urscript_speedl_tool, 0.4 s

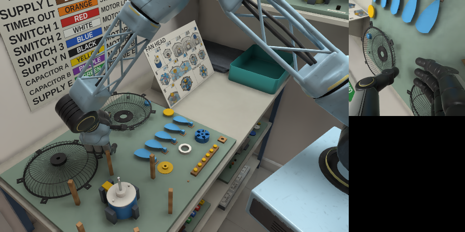R -230 672 717, 6 83 56, -9 56 -82, 38, tips 0 -32 176, 30 30 178, 0 30 178, -30 30 178. Base. Camera 763, 1 63 78, 100 -2 0

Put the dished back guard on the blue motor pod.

speedl(in_tool([0.000, -0.042, 0.005, 0.00, 0.00, 0.00]), a=5)
rq_move(191)
set_thumb([0.000, 0.000, 0.000])
set_index([0.000, 0.000, 0.000])
set_middle([0.000, 0.000, 0.000])
set_ring([0.000, 0.000, 0.000])
set_base([0.000, 0.000, 0.000])
